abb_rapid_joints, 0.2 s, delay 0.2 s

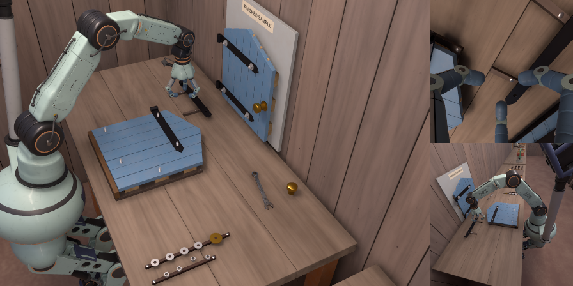R joints -15 27 81 -3 62 17, 522 143 87, 0 -1 -100, 100 0 0, 50, tips 0 -33 134, 28 17 134, -29 16 134. Torso joints 207. Base. Camera -29 -1202 1070, 35 68 -65, 89 -45 2
MoveAbsJ [-15.4,27.0,81.2,-3.4,62.1,16.8], vmax, fine, tool0;
g_MoveTo 49.6;
Set_thumb [0.0,-32.6,133.6];
Set_index [28.4,16.6,133.8];
Set_middle [-28.5,16.5,133.7];
Set_torso [207.1];
Set_base [0.0,0.0,0.0];

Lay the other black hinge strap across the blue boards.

MoveAbsJ [-19.2,39.0,62.6,-4.7,65.4,20.7], vmax, fine, tool0;
g_MoveTo 49.5;
Set_thumb [0.0,-32.4,133.1];
Set_index [28.3,16.5,133.3];
Set_middle [-28.2,16.4,133.0];
